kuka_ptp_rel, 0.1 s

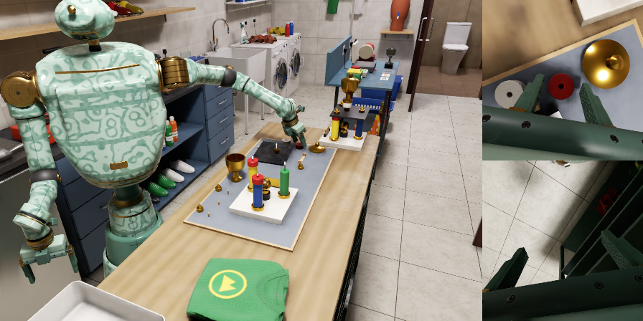R joints 6 2 -3 100 48 -128 49, 374 -235 806, 0 0 -100, 0 100 0, 110. L joints 113 133 -127 76 73 -60 -99, -11 793 901, -9 42 -90, 98 21 -1, 54. Torso joints 414. Base. Camera 1295 78 1581, -84 27 -46, 32 95 -3

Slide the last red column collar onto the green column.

L: PTP_REL {A1 0.52, A2 -0.18, A3 -0.80, A4 -0.59, A5 -0.27, A6 0.60, A7 -0.10}
